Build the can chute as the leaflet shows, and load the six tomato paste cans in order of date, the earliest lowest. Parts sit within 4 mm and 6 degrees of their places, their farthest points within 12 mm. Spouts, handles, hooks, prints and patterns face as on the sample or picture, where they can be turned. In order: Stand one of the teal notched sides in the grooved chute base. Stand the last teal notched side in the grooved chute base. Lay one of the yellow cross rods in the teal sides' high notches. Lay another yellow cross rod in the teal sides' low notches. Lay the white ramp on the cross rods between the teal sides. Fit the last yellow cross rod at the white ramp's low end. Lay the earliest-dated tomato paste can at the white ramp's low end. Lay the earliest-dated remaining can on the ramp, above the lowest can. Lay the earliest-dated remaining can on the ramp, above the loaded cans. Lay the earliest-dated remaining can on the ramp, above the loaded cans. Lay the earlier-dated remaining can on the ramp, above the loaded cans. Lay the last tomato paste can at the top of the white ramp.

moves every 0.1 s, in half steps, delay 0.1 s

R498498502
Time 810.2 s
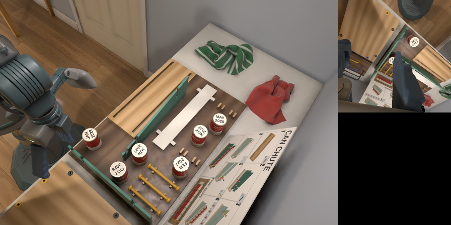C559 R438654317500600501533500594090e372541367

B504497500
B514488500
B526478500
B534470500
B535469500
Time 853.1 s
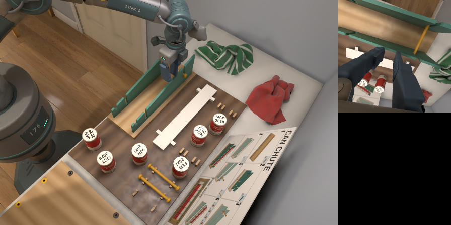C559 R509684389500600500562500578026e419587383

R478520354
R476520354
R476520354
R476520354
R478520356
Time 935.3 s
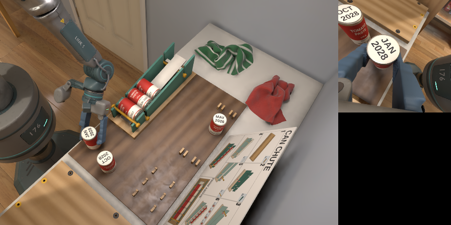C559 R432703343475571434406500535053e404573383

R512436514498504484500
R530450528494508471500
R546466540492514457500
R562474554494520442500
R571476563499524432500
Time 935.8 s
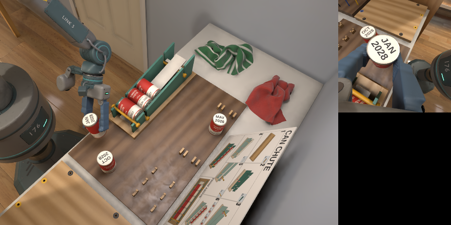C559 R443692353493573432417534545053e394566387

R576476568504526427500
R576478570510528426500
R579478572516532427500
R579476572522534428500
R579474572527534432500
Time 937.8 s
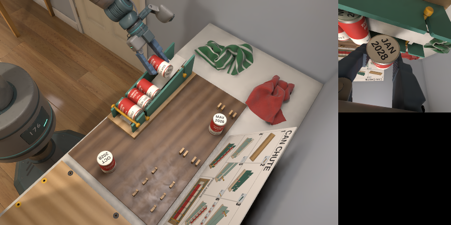C559 R505681411564569468561479577053e398572403

hold
hold
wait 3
R499502496498500500500
R501508496
R504520497
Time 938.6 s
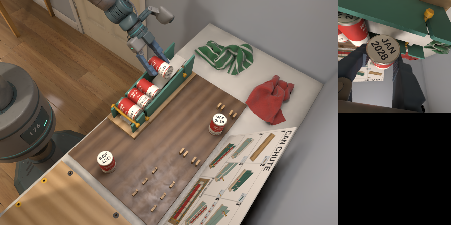C559 R505682411564569467561480577053e399572403

R504530501
R503538504
R501538506
R499534504
R500524502
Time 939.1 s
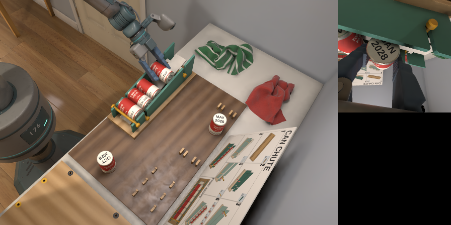C559 R506693412564569467561480577053e404577406

R500512500
R498504498
hold
hold
hold
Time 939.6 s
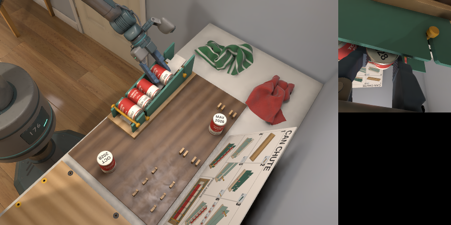C559 R507694412564569467561480577053e406579407

R498496500500500500510
R498496500500500500505
hold
hold
R496494499
R496490499
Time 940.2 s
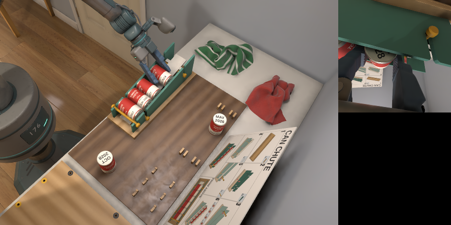C559 R507694412564569467561480577058e405579407

R495476497
R493454493
R490434489
R488422488
R498428482498500502514
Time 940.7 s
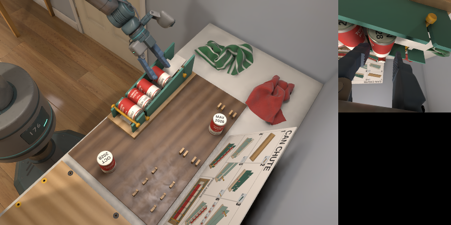C559 R505682410564569467561480577058e399573403

R511446476
R531476463495498505500
R551506448493494507500
R572528434491492509500
R586538423491490509500
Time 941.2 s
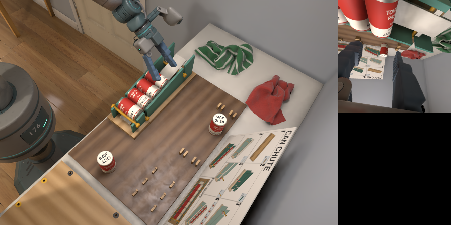C559 R516679400562571466559487580072e403574398

R594542418489486508500
R595542416489484506500
R592542419488484504500
R587538425490486501500
R572534439492488501500
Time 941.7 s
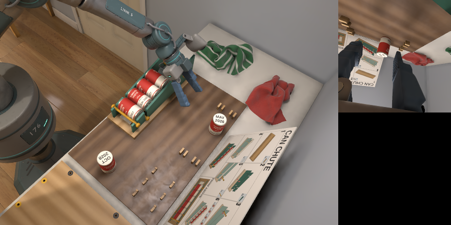C559 R542691379561572467548499588072e421590390

R558528454494490499500
R540522470
R524516483498496498500
R511508492
R503502495
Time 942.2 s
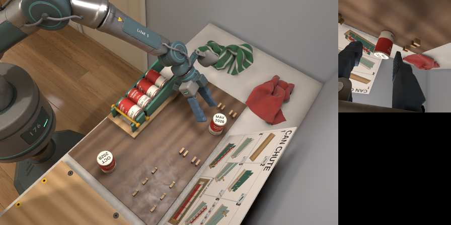C559 R550697373563571468545501589072e428599386

R500500498
hold
hold
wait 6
R499500496
R505508493
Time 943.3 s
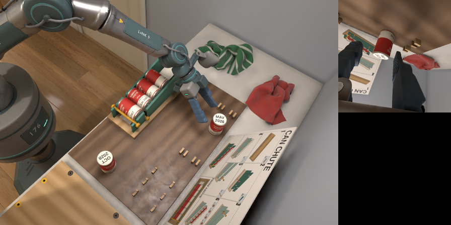C559 R550697373563571468545501589072e429599386

R518522485
R529534480
R535542475
R535540475
R525532478
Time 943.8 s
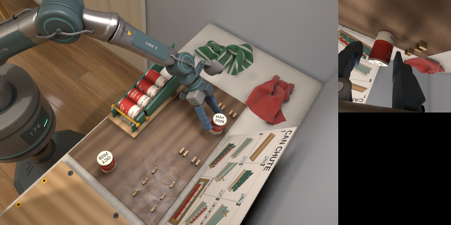C559 R559707368562571468545501589072e435610384

R516522482
R506510485
R501502490
R497496494
hold
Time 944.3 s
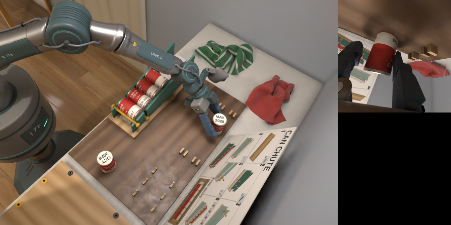C559 R561710365563571468545501589072e437615383

hold
R496498499500500500460
R496498499500500500460
R496498499500500500460
R496496501500500500460
R496496501500500500490
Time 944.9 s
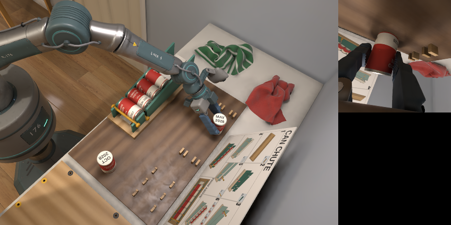C559 R560710365563571468545501589054e437615382

R496496501500500500490
R496496499500500498490
hold
R498496498500500500500
hold
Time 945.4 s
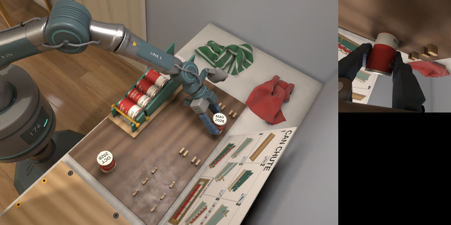C559 R560710365563571468545501590054e437615383

hold
hold
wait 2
R496488499
R496474499
R496442501
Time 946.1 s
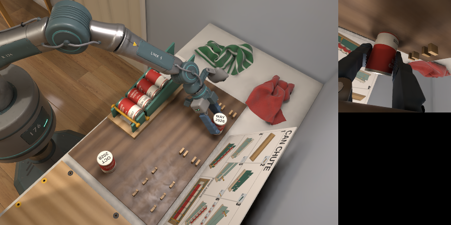C559 R561708365563571468545501589054e436614382

R494412501
R492392501498498500500
R490392501496496503500
R483414508489488508500
R474440516480480513500
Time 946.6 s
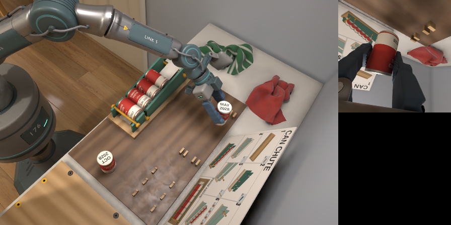C559 R558684367562571468539507592054e430601383

R461468526468468519500
R452482535461456524500
R443490540454448529500
R439490543450446531500
R437490543450444531500
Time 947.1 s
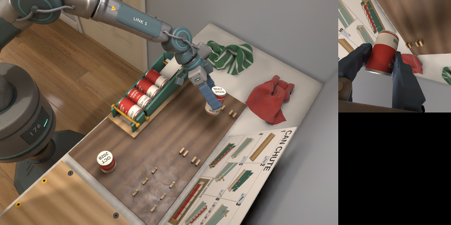C559 R546681376560572466494546588054e423591387

R439492543450444531500
R439492541450444531500
R439492543450442531500
R439490543452442531500
R439490543452442529500
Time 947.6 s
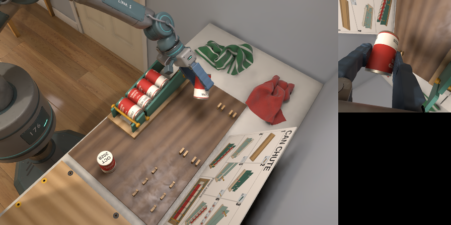C559 R533679386559573465446568550054e414582393

R439490543450442529500
R439490543450440529500
R442490544449440527500
R441490542451440527500
R439490543449440527500
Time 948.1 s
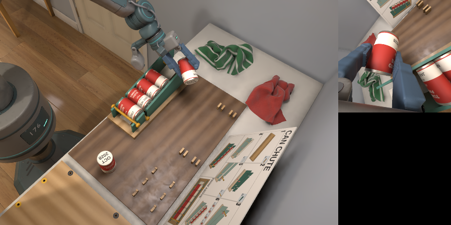C559 R518678397561571465421559483054e404575397

R441490542451440525500
R445494542453442523500
R451498537456448520500
R460504532466460515500
R473514522475472511500
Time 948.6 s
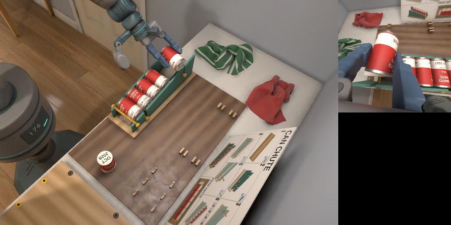C559 R505677407564569467434527430054e396570401

R486520514487484506500
R495520507494492503500
R496514503
R498506500
hold
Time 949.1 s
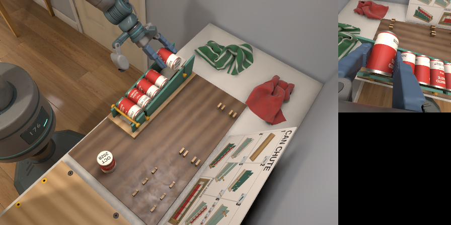C559 R504682409564569467439520423054e398572403

hold
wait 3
R498502500
R498510502500502500500
R501524504
R503532506
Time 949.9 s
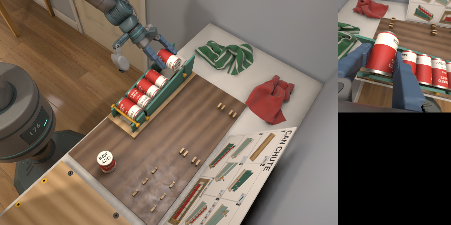C559 R504685410564570466438519424054e400573404

R503538506
R503538506
R501532504
R500524502
R498512500
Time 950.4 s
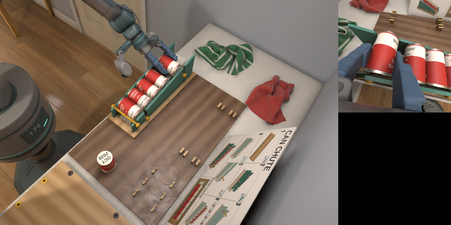C559 R506695411564569466438519424054e405578407

R498504500
hold
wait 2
R496496499500500500510
R496496499500500500504
R496494499
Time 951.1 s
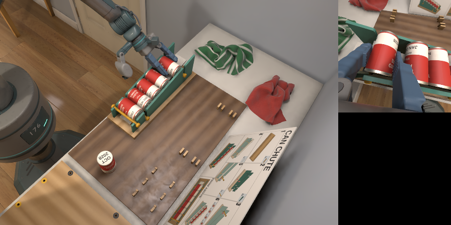C559 R506695411563570466438519424054e406579407

R495488497
R493472493
R490448489
R488428488
R488420486
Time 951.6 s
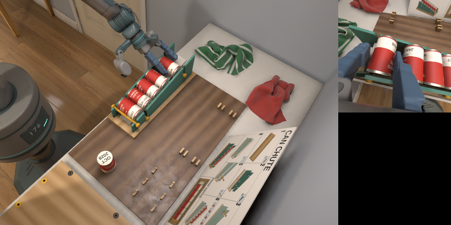C559 R505688410564570467439519424058e401574404

R483430476500506500514
R475452463500516502500
R464480444501530504500
R455502423501542504500
R444518403501554506500
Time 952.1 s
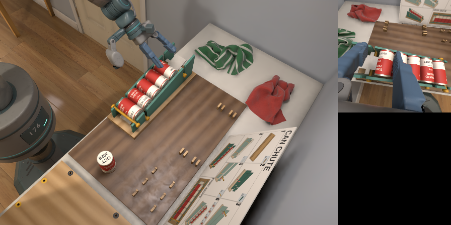C559 R498677399555571456425519436072e395569400

R437526392499560508500
R432528388499566508500
R430528389497570508500
R428526389497572510500
R428526389497574510500
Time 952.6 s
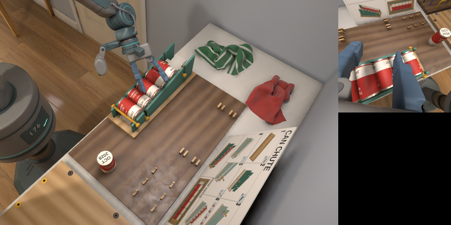C559 R483684374523573436403513481072e402572395

R428526389497576510500
R426528391497578510500
R427526397498576512500
R432524404498572512500
R440524419499562510500
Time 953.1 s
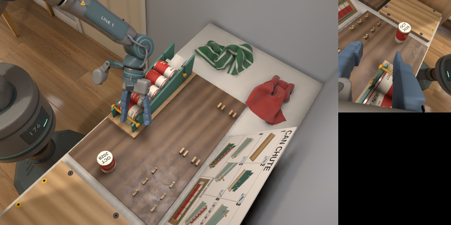C559 R466691347471572437411504545072e414581382

R451524436499548506500
R463520455499530504500
R474516471500514502500
R484512486
R491506493
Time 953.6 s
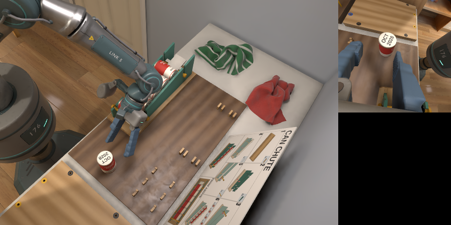C559 R457697335450570449429500570072e419586373

hold
hold
hold
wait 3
R491504495
R485512492
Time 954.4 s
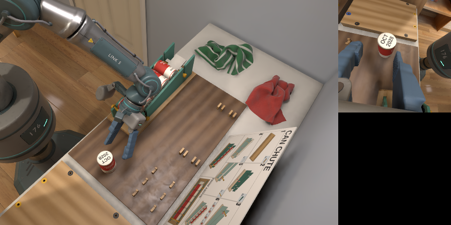C559 R456697334450570449428500570072e419586373

R475526483
R468536476
R466540470
R470536472
R478528475
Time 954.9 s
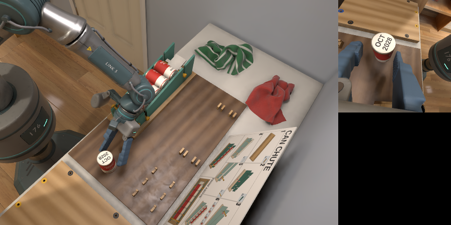C559 R449706328450570449429500570072e420588369

R487520480
R496510486
R501502492
hold
hold
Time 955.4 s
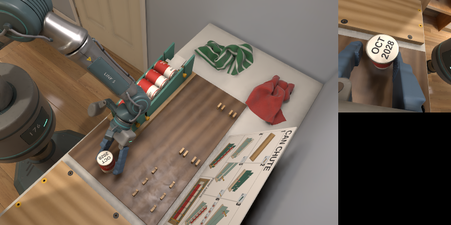C559 R448709325450570449428500570072e421589367

R498498500500500500460
R498498500500500500460
R498498500500500500460
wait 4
R498498498500500500460
R498498498500500500460
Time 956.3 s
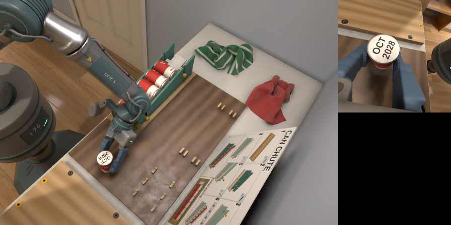C559 R448709325450570449429499570053e421590367

R498498498500500498490
R498498500500500498490
R498498500500500500490
hold
hold
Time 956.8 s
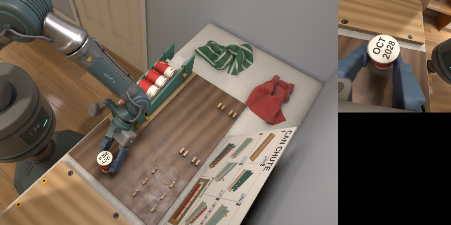C559 R448709325450570449429499570053e421590367

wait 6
R498492500
R498484502
R498462500
R498444502500500498500
R503432510497500494500
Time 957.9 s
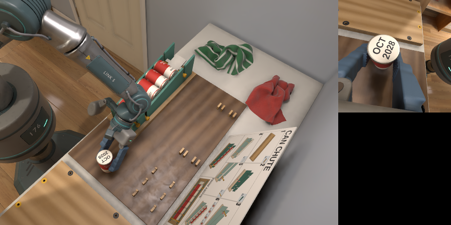C559 R448705325450570449428499570053e418586367

R513434520492500489500
R528448543485502478500
R543462563479506465500
R560470587475508451500
R573472601478510441500
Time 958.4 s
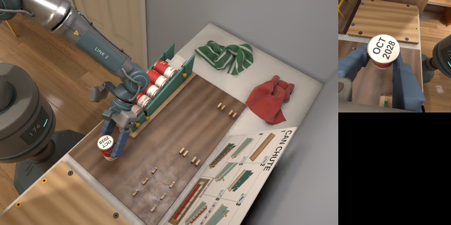C559 R457692337466573441434526570053e410578377

R578472610483512434500
R578472610488516431500
R580472612496518428500
R580472614502520427500
R580472614508520426500
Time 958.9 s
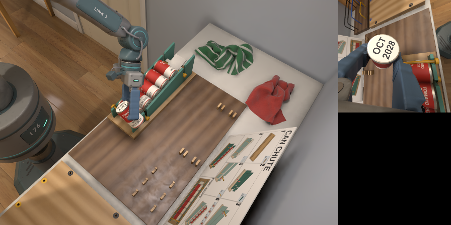C559 R475686363498576435468561573053e404574392

R578470614514522427500
R578470614523524430500
R578470614527526432500
R578470614531526433500
R579470616537526434500
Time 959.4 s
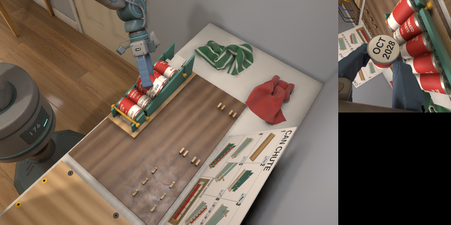C559 R495680393532577444522552583053e402574402

R579468616542528438500
R576470615545528443500
R571474607545524449500
R564480594542520456500
R548492570534516467500
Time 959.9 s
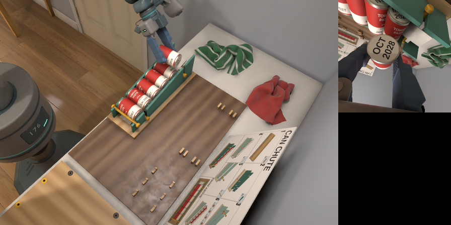C559 R514673422557572461556500583053e404578410

R533504550525512478500
R520514526514506488500
R510516511
R500512502
R498504500
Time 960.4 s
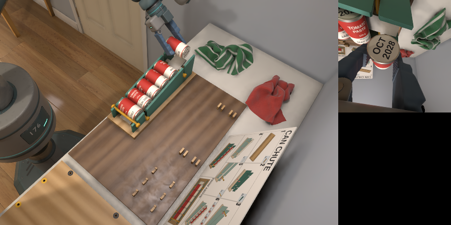C559 R521677432564570467561480577053e407582413

hold
hold
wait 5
R495496497
hold
hold
